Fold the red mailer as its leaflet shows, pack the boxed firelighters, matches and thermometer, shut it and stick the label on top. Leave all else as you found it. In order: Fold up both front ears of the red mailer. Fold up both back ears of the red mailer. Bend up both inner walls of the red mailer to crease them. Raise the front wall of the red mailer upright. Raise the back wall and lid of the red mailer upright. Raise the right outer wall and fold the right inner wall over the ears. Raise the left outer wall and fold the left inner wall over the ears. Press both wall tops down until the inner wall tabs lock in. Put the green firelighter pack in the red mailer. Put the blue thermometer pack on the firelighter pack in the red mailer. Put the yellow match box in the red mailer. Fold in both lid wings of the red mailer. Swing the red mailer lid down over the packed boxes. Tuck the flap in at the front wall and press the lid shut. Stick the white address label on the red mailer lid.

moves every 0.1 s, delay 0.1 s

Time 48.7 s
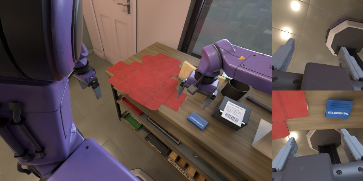C548 R559603325500600500581500442094e592538248 L447607342500600500581500442094e477508276 E535549

hold
R500497500 L500497500
R500490500e500491500 L500491500e500491500
R500481500e500482500 L500481500e500482499
R500472500e500474500 L500472500e500474499
R500469499e499471499 L500468499e500472498
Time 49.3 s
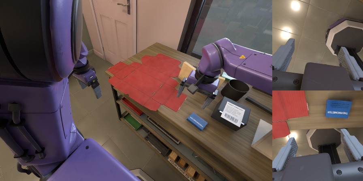C548 R559602325500600500581500442094e592537248 L447606342500600500581500442094e477507276 E535549

R500469500e499471499 L500469500e500472498
R500471500e499472500 L500471500e500473499
R500476500e500474500 L500476500e500473502
R500483500e501478501 L500482500e500476504
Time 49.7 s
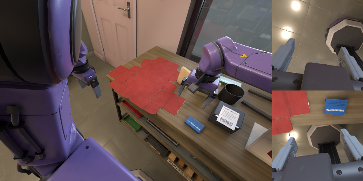C548 R559601325500600500581500442094e592537248 L447605342500600500581500442094e477507275 E535549

Re502487501
hold
R500499500
L500500500
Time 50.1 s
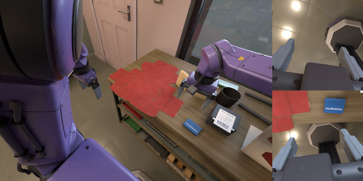C548 R559604325500600500581500442094e592539249 L447607342500600500581500442094e477508277 E535549

hold
hold
E499500
E484499
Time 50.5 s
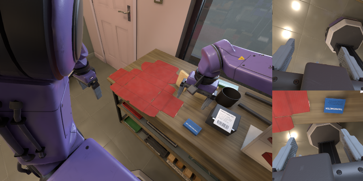C548 R559603325500600500581500442094e592539249 L447607342500600500581500442094e477508276 E535549

E455498
E421497
E395495
E387495
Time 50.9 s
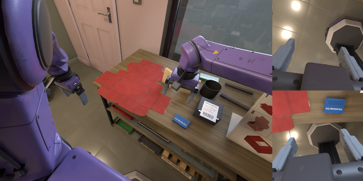C548 R534603337500600500593500464094e585539271 L422607325500600500593500464094e467508269 E521548

E400495
E432497
hold
hold
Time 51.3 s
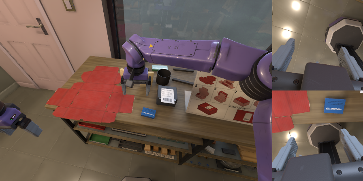C547 R496604342500600500600500498094e567539297 L395607293500600500600500498094e456509256 E501547

hold
hold
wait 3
B500500503
B500500509
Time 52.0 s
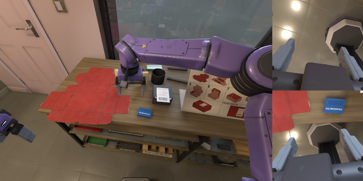C547 R495604342500600500600500499094e566539299 L394607291500600500600500499094e456509255 E500547

B500500517
B500500525
B500500532
R499500500 L499500499 B500500540
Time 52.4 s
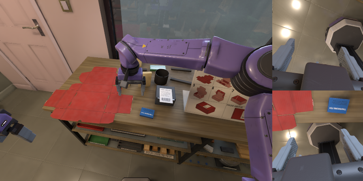C547 R495604342500600500600500499094e566539298 L394607291500600500600500499094e455509255 E500547

R499500500 B500500546
B500500553
R499500499 B500500559
B500500565
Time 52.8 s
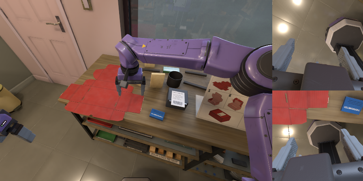C547 R494604342500600500600500499094e564539300 L394607291500600500600500499094e455509254 E500547

R499500499 B500500570
L500500499 B500500574
B500500578
B500500581
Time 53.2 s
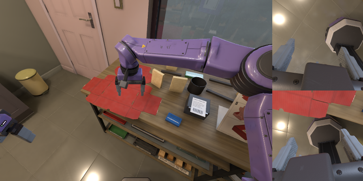C547 R494604341500600500600500499094e563539300 L394607291500600500600500499094e454508253 E500547

B500500585
B500500587
R499499500 L499500499 B500500589
B500500589
